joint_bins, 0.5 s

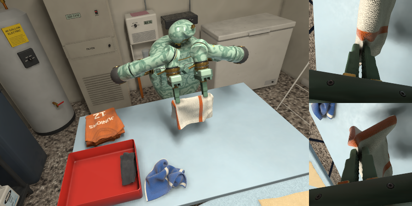R joints 129 33 -79 98 -134 125 112, 584 -146 1044, 38 -1 -93, -93 3 -38, 8. L joints 125 7 -73 81 130 -133 29, 585 -9 1043, 38 -1 -92, -92 4 -38, 7. Torso joints 154. Base. Camera 1290 -337 1584, -80 9 -60, 21 97 -12

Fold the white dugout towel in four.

136 122 121 107 156 157 105 12 144 123 110 102 195 116 131 16 128 128 128 128
